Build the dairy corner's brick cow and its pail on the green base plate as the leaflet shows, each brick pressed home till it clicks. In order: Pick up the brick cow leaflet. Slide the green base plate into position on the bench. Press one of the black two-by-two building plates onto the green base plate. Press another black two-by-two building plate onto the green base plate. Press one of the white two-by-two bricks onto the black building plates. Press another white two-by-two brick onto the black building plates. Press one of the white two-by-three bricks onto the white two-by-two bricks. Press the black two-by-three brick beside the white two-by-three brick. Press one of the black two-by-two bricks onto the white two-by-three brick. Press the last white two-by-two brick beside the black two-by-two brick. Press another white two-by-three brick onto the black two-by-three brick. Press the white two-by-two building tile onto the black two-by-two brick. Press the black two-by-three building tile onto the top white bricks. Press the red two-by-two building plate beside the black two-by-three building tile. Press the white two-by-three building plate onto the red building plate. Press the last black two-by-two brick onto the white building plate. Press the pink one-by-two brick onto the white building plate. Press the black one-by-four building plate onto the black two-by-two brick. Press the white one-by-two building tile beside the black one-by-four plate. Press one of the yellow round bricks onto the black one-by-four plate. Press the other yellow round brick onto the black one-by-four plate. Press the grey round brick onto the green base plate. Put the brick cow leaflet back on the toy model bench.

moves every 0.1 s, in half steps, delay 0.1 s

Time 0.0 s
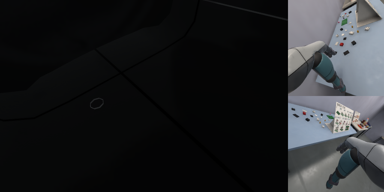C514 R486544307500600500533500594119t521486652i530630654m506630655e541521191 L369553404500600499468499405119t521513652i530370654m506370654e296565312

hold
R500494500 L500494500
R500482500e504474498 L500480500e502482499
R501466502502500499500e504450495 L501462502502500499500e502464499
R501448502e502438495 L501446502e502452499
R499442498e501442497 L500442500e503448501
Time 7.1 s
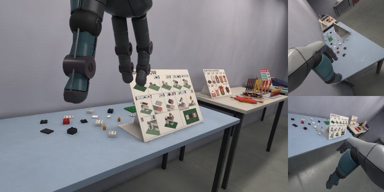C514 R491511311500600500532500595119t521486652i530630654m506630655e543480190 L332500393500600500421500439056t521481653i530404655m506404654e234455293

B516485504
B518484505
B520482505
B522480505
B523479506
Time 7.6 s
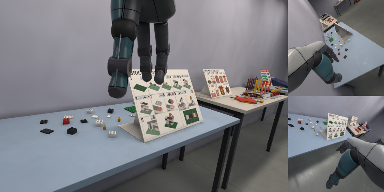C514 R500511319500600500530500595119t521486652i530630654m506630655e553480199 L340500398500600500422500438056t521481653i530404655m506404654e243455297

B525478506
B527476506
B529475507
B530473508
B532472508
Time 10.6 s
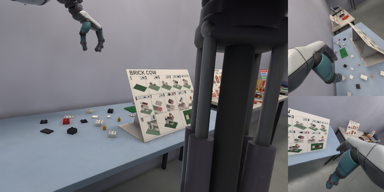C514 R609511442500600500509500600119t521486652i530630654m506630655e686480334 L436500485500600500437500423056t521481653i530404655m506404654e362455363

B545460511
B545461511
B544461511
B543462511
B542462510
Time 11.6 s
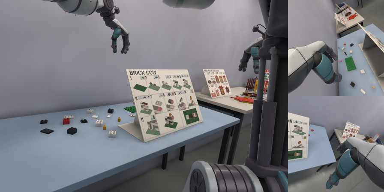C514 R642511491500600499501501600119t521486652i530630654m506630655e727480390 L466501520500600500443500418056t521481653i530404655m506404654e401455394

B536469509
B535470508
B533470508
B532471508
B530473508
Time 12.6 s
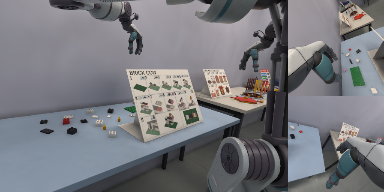C514 R663511530500600499496501600119t521486652i530630654m506630655e756480436 L486501549500600500448500415056t521481653i530404655m506404654e431455420

B520482505
B518484504
B517485504
B515487504
B513489503
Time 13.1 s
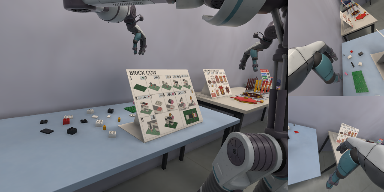C514 R669511540500600500494500600119t521486652i530630654m506630655e762480447 L491501556500600500449500414056t521481653i530404655m506404654e437455426

B510491502
B509492502
B507494502
B505495501
hold
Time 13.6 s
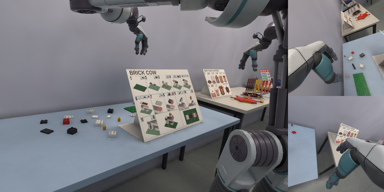C514 R671511546500600500493500600119t521486652i530630654m506630655e766480454 L494500560500600500450500413056t521481653i530404655m506404654e441455430

hold
hold
hold
hold
hold
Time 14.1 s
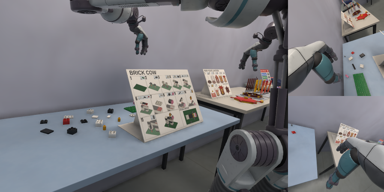C514 R672511546500600500493500600119t521486652i530630654m506630655e766480455 L494500560500600500450500413056t521481653i530404655m506404654e442455431

hold
hold
hold
hold
E511504
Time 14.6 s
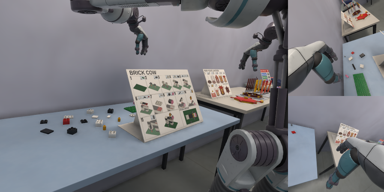C514 R672511546500600500493500600119t521486652i530630654m506630655e767480455 L494500560500600500450500413056t521481653i530404655m506404654e442455431

E537512
E571524
E604535
E626542
E633545
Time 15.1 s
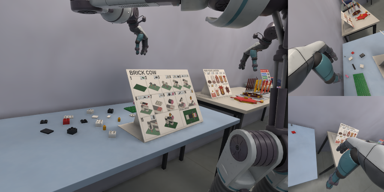C514 R672511546500600500493500600119t521486652i530630654m506630655e767480455 L494500560500600500450500413056t521481653i530404655m506404654e442455431

E623541
E598533
E562521
hold
hold
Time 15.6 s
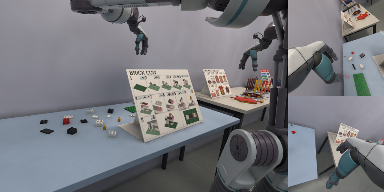C514 R672511546500600500493500600119t521486652i530630654m506630655e766480455 L494500560500600500450500413056t521481653i530404655m506404654e442455431

hold
hold
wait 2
R475500494500498500500t500501500i500499500m500499500
R443498489497496500500t500504501i500496501m500495500
R408498482497492500500t500508501i500492501m500492500
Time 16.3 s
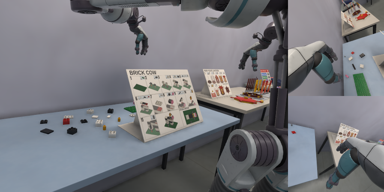C514 R670511545500600500493500600119t521487652i530629654m506630654e766481456 L494500560500600500450500413056t521481653i530404655m506404654e442455431

R384496477496488499500t500510501i500490501m500490500
R369498473496486499500t500511500i500490500m500489500
R364496472496484499500t500510500i500490500m500489500
R367496472494484497500t500510500i500490500m500489500
R367496472493482499500t500511500i500490500m500489500e391534589
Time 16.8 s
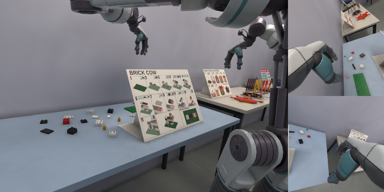C514 R640510539500600496482504598093t522501653i530614655m506615654e747492477 L494501560500600500450500413056t521481653i530404655m506404654e442455431

R366496473493482499500t500511500i500489500m500489500e385530583
R364496472493480499500t500511500i500490500m500489500e387514579
R364494472496480499500t500502500i500499500m500499500e397480580
R367496472494480497500t501513499i500493499m500496499e394476572
R367496472493480499500t500499500i500498500m500498500e394462569
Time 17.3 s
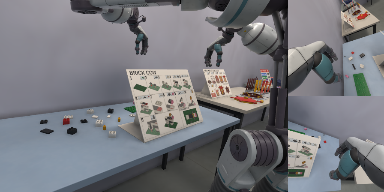C514 R604509531504600491466510593064t522516653i530600655m506600655e718496500 L494500560500600500450500413056t521481653i530404655m506404654e442455431

R366496470494480500500t500502500i500496500m500495500e392460562
R367496472496482499500t500506500i500495500e384476551
R367496472494482500500t501519497i500488498m500495499e374492538
R364496472494482500500t499500500i500499500m500499500
R364496472496482499500i500505500m500501500e384448534
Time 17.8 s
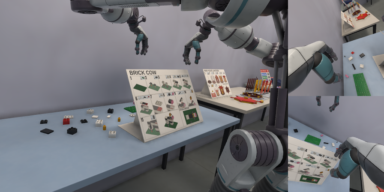C514 R569508523509599486451516585047t522526653i530592654m506596654e686488515 L494500560500600500450500413056t521481653i530404655m506404654e442455431

R366496470496484499500i500507501e392412537
R369494473497484500500e390428522
R374502473497486500500e384470506
R383504476497490500500t501499500e390490494
R415512483499494501500e422502490
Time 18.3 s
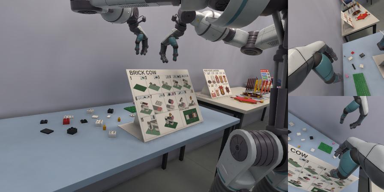C514 R534507515514598484439521576056t521520653i530596655m506596654e654474521 L494501560500600500450500413056t521481653i530404655m506404654e442455431

R451520490500496503500
R482516499500498503500
hold
R501500501
hold
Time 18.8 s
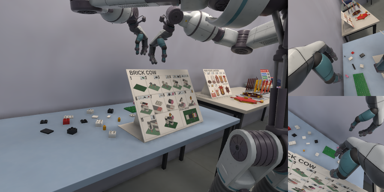C514 R521510513515597483436522574056t522520653i530596655m506596654e642474520 L494500560500600500450500413056t521481653i530404655m506404654e442455431

hold
hold
R507518493t500504500i500496500m500497500
R514540483t500507500i500493500m500494500
R520554477t500510500i500490500m500491500
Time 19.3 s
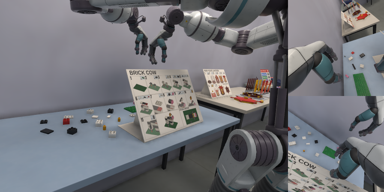C514 R521512512515598484436522574055t522520653i530595655m506596654e643475520 L494500560500600500450500413056t521481653i530404655m506404654e442455431

R523552477t500510500i500495500m500490500
R521548479t500503500i500495500m500496500e521534493
R516544482t500503500i500496500m500496500
R508526489i500498500m500499500
Rt501512497i500492498m500496499
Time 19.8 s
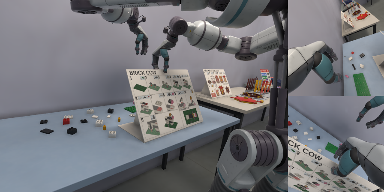C514 R526525506514598484436522574035t522530653i530585655m506586654e648484518 L494501560500600500450500413056t521481653i530404655m506404654e442455431

R500500500t500501500i500499500m500499500
Rt500506499i500495499m500498500
Rt500511497i500493498m500496499
Rt502523493i500485495m500492497
Rt503527491i500483495m500491497
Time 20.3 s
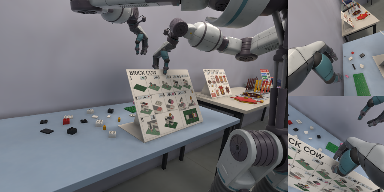C514 R527526506515598483436522574021t522538652i530578653m506582654e648484518 L494500560500600500450500413056t521481653i530404655m506404654e442455431

hold
Rt501515494i500488496m500494499
Rt501516494i499486495m500495499
Rt502517493i499485494m500495499
Rt502518493i499484494m500495499
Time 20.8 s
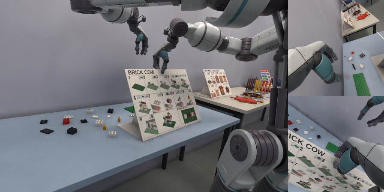C514 R527526506514598483436522574000t523552649i529570652m506572651e648484518 L494500560500600500450500413056t521481653i530404655m506404654e442455431

Rt502519492i500483494m501494499
hold
Rt502520492i500482493m500494498
R501502499t502521492m500493498
R504500496
R510498490t502522490i499481492
R514492483
R520486477
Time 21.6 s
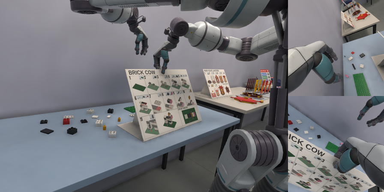C514 R528525505515598483436522574000t523552650i530569653m506570653e649484518 L494501560500600500450500413056t521481653i530404655m506404654e442455431

R523482472
R525480469
R527480468
R530480468e516502501
R530480468
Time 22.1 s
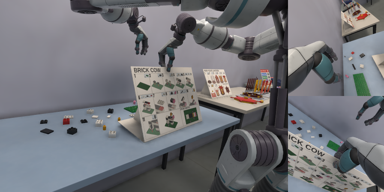C514 R534521497514598484436521574000t523552650i530568653m506570653e653483519 L494500560500600500450500413056t521481653i530404655m506404654e442455431

R527480468
R517466480
R507450493e499452513
R507442504e506428520
R518448513e521440516
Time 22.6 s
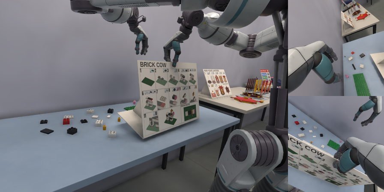C514 R539512492514598484436521574000t523551650i530568653m506570653e655479520 L494500560500600500450500413056t521481653i530404655m506404654e442455431

R549466527
R579480543
R605490554
R613494560
R614496561e632504479
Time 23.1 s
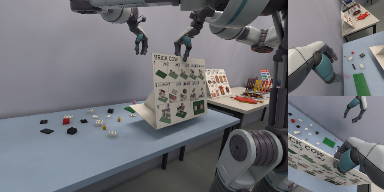C514 R558505502514598484436521574000t523551650i530568653m506570653e673470522 L494501560500600500450500413056t521481653i530404655m506404654e442455431

R613498560
R612500558
R612498558
R606502555
R596506551
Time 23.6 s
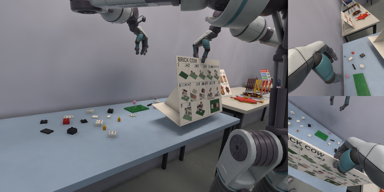C514 R588505518514598484436521574000t523551650i530568653m506570653e707470514 L494500560500600500450500413056t521481653i530404655m506404654e442455431

R576520540
R554530528
R527538516
R510536507
R500524500
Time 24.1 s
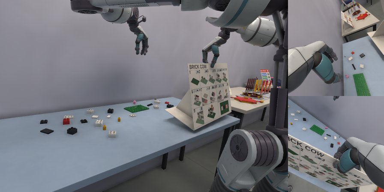C514 R603514526514598483436522574000t523551650i530568653m506570653e726473503 L494500560500600500450500413056t521481653i530404655m506404654e442455431

hold
hold
hold
R500504500
R500512500
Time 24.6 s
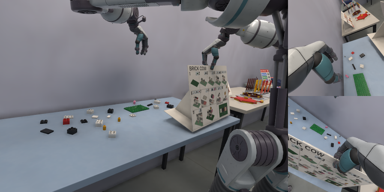C514 R603515526514598484436522574000t523551650i530568653m506570653e726473503 L494500560500600500450500413056t521481653i530404655m506404654e442455431

R500516500t503523490m500493497
R499514501
R496510504
R492512508
R486514517
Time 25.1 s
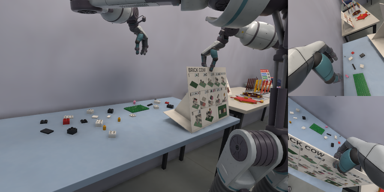C514 R602518527514598484436522574000t523551651i530568653m506570653e725475503 L494500560500600500450500413056t521481653i530404655m506404654e442455431

R479518524
R477522528
R476524530
R477526528
R479524527
